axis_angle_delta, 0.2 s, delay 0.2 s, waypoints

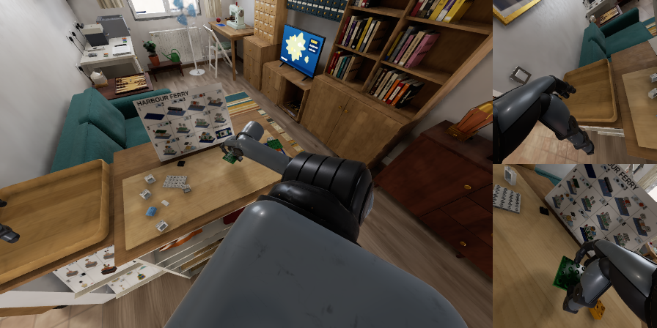R 433 -479 63, 1 0 -100, 98 -18 1, 29, tips 17 15 108, 27 78 109, 6 44 66, -13 42 58. L 596 107 312, 0 0 -100, -100 0 0, 96, tips 17 13 122, 29 -106 123, 6 -107 125, -18 -107 121. Base. Head -58 51. Camera 91 -65 657, 34 -53 -78, -85 -53 0

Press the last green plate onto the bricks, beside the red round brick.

right position: -6.3 -7.2 1.8; rotation: 0.01 0.01 1.00 20.1; gripper: 1.5; thumb: 0.1 0.4 -0.1; index: 0.0 -0.5 -0.1; middle: 0.0 0.0 0.0; ring: 0.0 -0.2 0.1
left position: 0.0 0.0 0.0
base: 0.0 0.0 0.1
